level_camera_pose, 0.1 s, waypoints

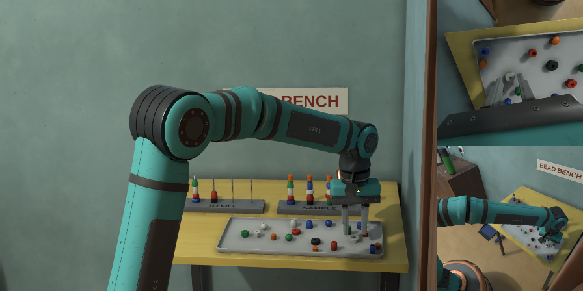R 285 720 1552, 0 100 0, -100 0 5, 31. Camera 757, -2 30 95, 100 5 0
R571680638500600500400500505031

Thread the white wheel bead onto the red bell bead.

R571684638500600500400500505031
